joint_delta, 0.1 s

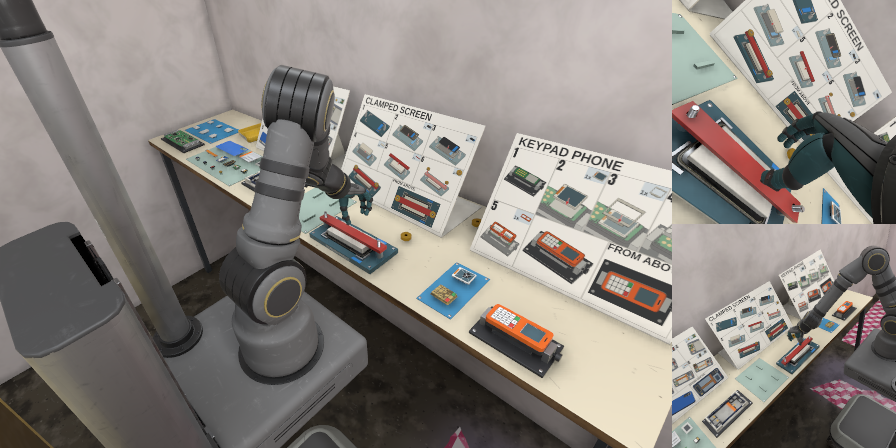R joints 1 24 39 123 -86 37 105, 441 191 92, 1 -7 -100, 100 -3 1, 44, tips 13 12 105, 20 68 106, 6 69 106. Torso joints 565. Base. Camera -132 -418 680, 51 62 -59, 72 -68 -9

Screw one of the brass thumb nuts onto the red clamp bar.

R593489493484518445426502t500498500i500500500m500500500 B500500500
